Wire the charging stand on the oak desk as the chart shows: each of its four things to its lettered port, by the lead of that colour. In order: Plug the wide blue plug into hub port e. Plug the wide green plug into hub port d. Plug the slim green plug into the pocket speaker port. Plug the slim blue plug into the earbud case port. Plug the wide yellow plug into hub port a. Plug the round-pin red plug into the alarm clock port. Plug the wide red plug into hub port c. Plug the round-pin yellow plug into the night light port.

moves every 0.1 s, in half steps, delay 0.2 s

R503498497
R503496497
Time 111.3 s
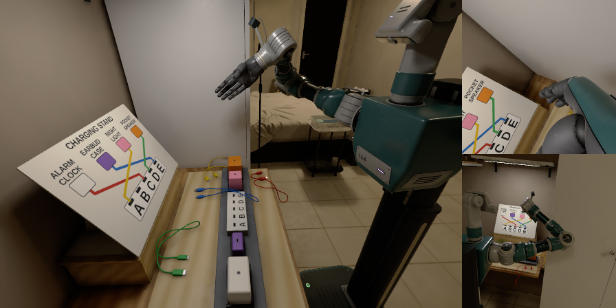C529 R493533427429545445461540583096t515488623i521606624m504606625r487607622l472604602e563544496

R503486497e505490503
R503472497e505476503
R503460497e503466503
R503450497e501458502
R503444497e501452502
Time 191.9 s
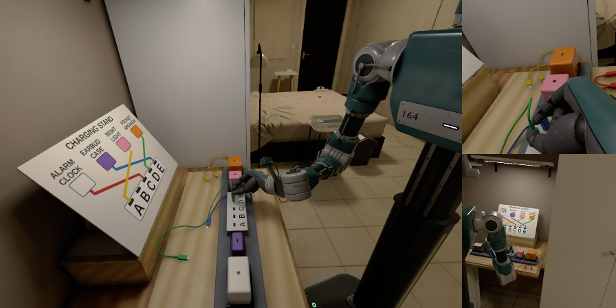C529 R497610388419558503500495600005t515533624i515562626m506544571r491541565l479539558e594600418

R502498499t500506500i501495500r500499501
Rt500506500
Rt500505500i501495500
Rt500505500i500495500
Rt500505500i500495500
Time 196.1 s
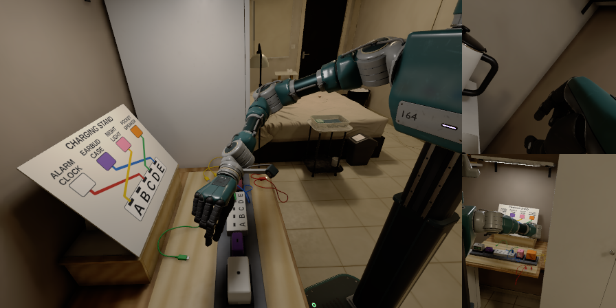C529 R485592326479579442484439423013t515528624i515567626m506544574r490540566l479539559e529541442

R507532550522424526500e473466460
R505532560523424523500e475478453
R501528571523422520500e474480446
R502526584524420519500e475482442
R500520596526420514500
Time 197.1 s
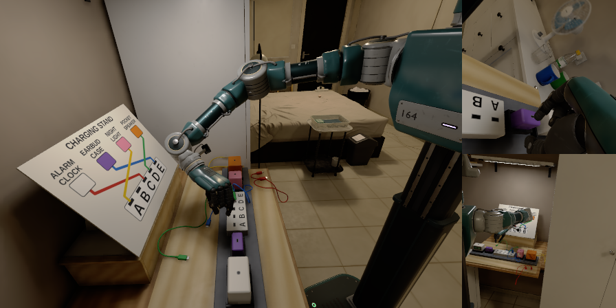C529 R487604366513595472591477466013t515528624i515567626m506544574r490540566l479539559e517527421

R506494591527464492500
R506516561520478493500
R505528536513488497500
R505522514
hold
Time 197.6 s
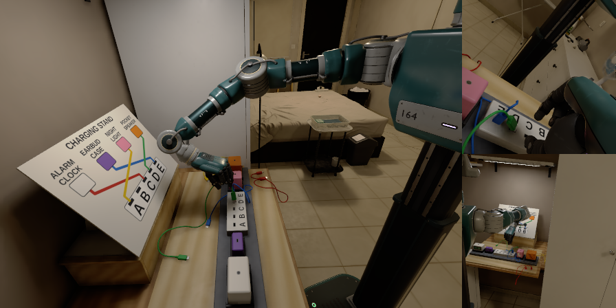C529 R488605389524597499597476494013t515528624i515567626m506544574r490540566l479539559e516527417

hold
hold
R514504495502498499500
R525512492502496499500
R532520488
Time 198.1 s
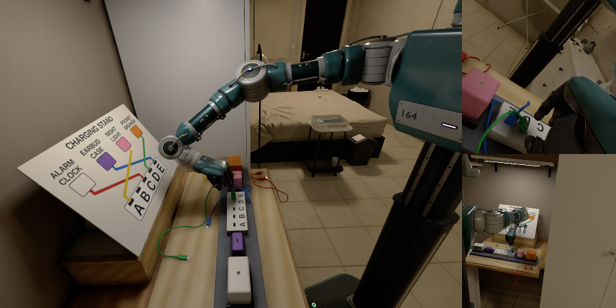C529 R489607390524597502597476495013t515528624i515567626m506544574r490540566l479539559e516528416

R530524492e501500502
R523522501e501504502
R514516509
R508512512
R508510512
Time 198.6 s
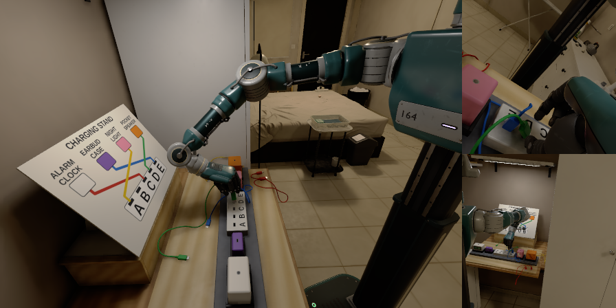C529 R494612390525597502597476496013t515528624i515567626m506544574r490540566l479539559e517528418

R505508509
R505504506
hold
hold
hold
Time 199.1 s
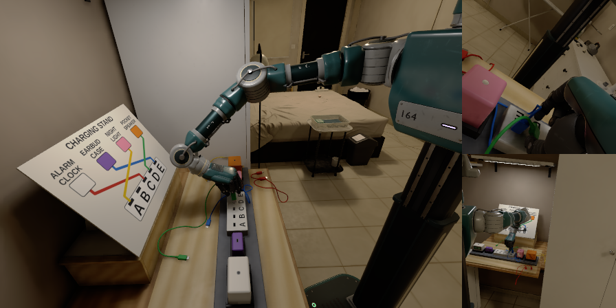C529 R495614392525597502597475496013t515528624i515567626m506544574r490540566l479539559e517529419

R502502499t500504501i500494500
R502502496
R502502496t500505500i501493500
Rt500506500i501493500
Rt500506500
Rt501506498i501493498
Rt501512497i502487496m500500498r500500498l500500498
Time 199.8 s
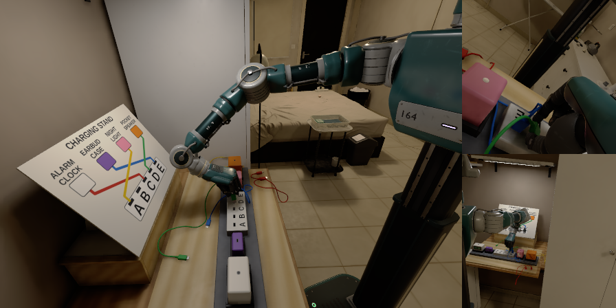C529 R494615392525597502597475496005t515532625i516560627m506544574r490540566l479539559e517530418

Rt502517495i503482494m500500497r500500497l501500497
Rm500500497
Rm500500497r500500497l501501497
Rm500500497r500500497
hold
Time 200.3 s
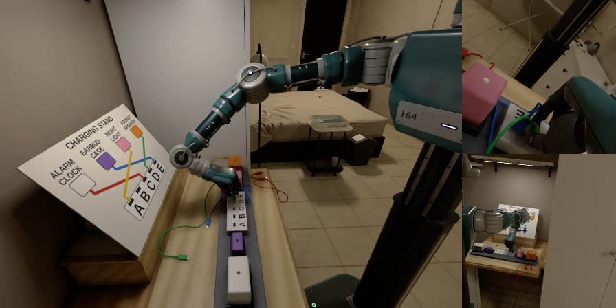C529 R494615392525597502597475496003t515534625i516559627m506544571r491540563l479539557e517530418

Rm500500497r499500497l500500498
hold
R503496497t502518494i503481493m500500497r500501497l500500498
R505484488498498501500t502519493i503480492m500500497l500501498
R507466478494494502500t502520493m500500497r500501498
R508452479484480506500m500500497r499501499
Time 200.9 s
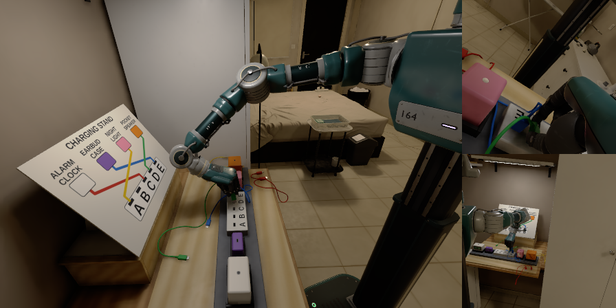C529 R494614391524597502597476496003t515534625i516559626m507544566r490541558l479540552e517529419

R506444492475468508500m500501498r499501499l500501499
R504440502467456511500r500501499
R505438509462448512500
R505438512464442516500
R505442512469440522500
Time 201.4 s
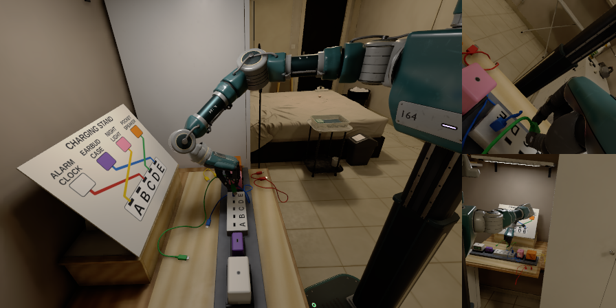C529 R495600389518597486594487530003t515533625i516558626m507545563r490542556l478542551e519518428

R507450508475440530500
R507458505479442534500e527454548
R507468502486442539500
R507476499492444542500
R509488495497446545500
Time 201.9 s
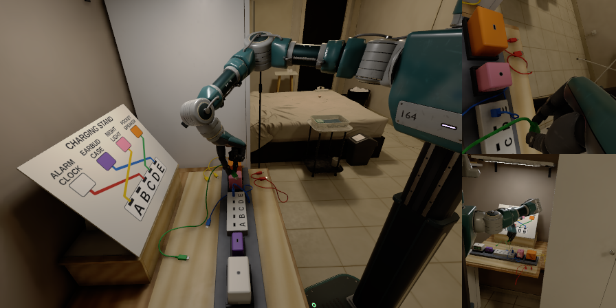C529 R495589391504596472565519573003t515533625i516558626m507545563r490542556l478542551e525506441

R509494492500448548500
R511504488505454551500e517506528
R511510485509458553500e508514515
R511518482514466552500e495520497
R510522481518472551500e483534480
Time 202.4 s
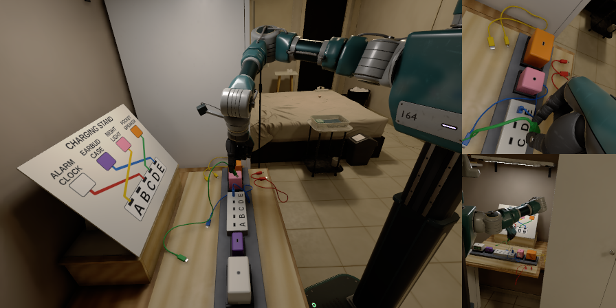C529 R496588389476592470515534593003t514533625i516558626m507545563r490542556l478542551e530505448

R510532475525480553500e464544447
R512540471531488553500e449548412
R511552464536500550500e439560367
R511560464540512545500e448574344
R509566474539522535500e467582353
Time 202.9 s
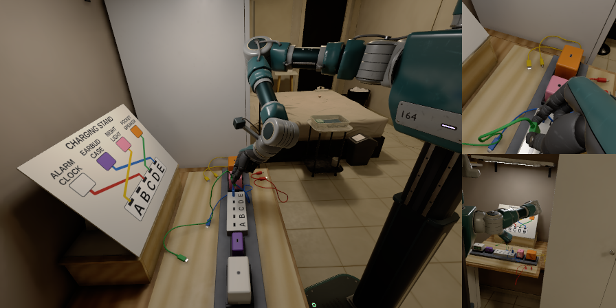C529 R496597383441579485490511599003t514533625i516558626m507545563r490542556l478542551e520515430

R509562492534524523500
R507544520521518511500
R506526540508508503500
R502510536
hold
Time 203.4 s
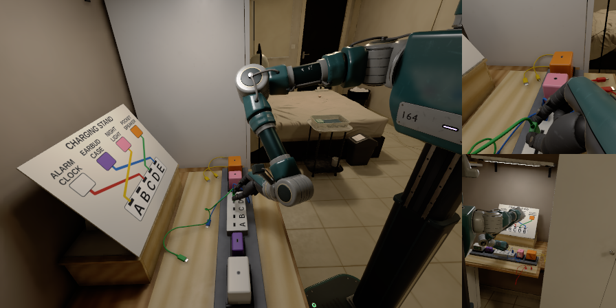C529 R497609385427568512505487599003t514533625i516558626m507545563r490542556l478542551e516530410

hold
hold
hold
hold
R500508503497500497500
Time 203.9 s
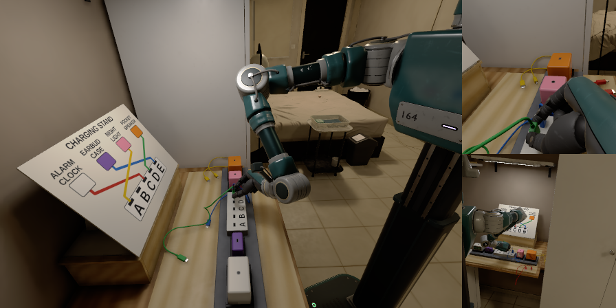C529 R497610386428568512505487599003t514533625i516558626m507545563r490542556l478542551e516530411

R498516504495498494500
R500516503
R503510500
R502506496
R502504496
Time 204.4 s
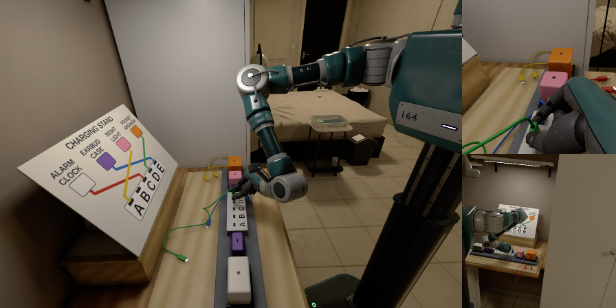C529 R497613387429570510503489599003t514533625i516558626m507545563r490542556l478542551e516531412

R503502497494498500500
R504502499490496501500
R503502503484502500500
R501504504482510500500
R501506507483506499500
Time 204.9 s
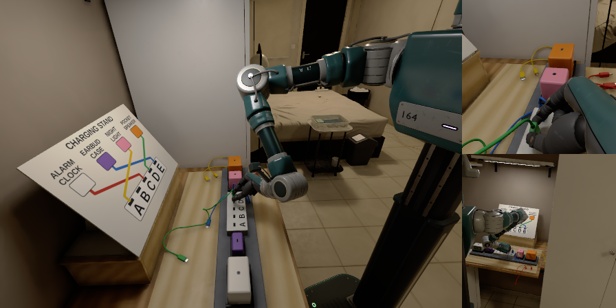C529 R497614387429570505503495600003t514533625i516558626m507545563r490542556l478542551e516530415

R502506506486498499500
R503506503492494499500
R503504500
hold
hold
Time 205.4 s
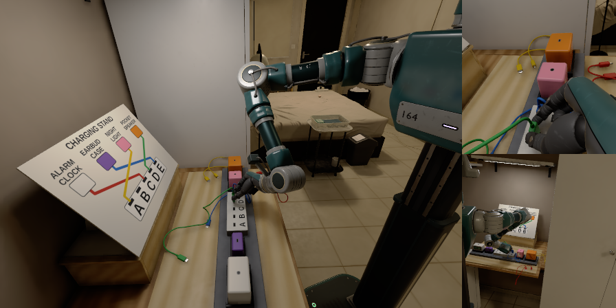C529 R496614388429570499504505600003t515533625i516558626m507545563r490542556l478542551e517529420

Rt503527490i505474489
Rt503530487i506471486r500501500
R502506499t503531487i506470486
R500508500
R502508499
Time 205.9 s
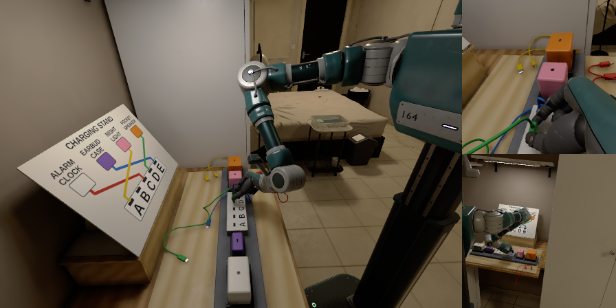C529 R496614388429570499504505600003t515534625i516558626m507545563r490543556l478542551e517529420

R503508500
hold
hold
R503510497
R503512497
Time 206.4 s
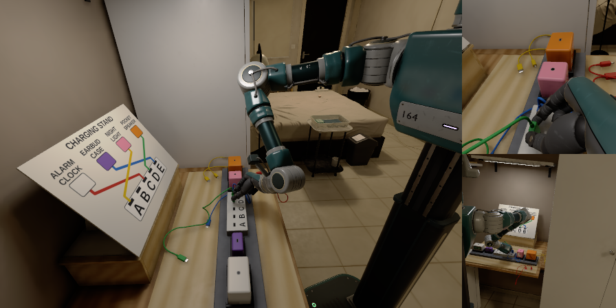C529 R496614388429570499504505600003t515534625i516558626m507545563r490543556l478542551e517529420

R503514497
R504516499500500497500
R504518499
R502516499
hold
